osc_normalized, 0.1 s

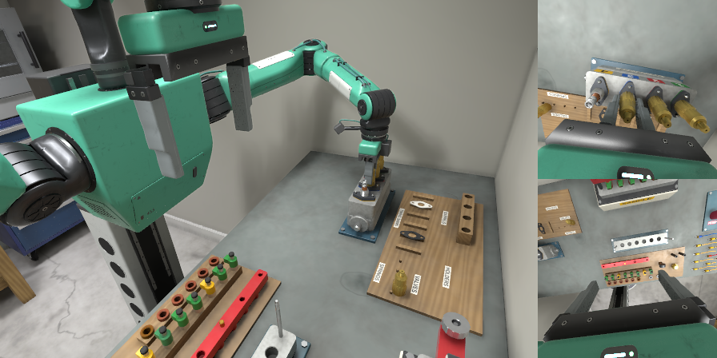R 464 -186 475, 0 0 -100, 0 -100 0, 110. L 521 363 142, 0 0 -100, 1 100 0, 28. Base. Camera 674 -411 592, -47 73 -50, 87 49 -9

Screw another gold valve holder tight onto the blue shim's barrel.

[0.000, 0.000, 0.000, 0.000, 0.000, 0.000, -1.00, 0.000, 0.000, 0.000, 0.005, -0.001, -0.273, 0.21, 0.000, 0.000, 0.000]
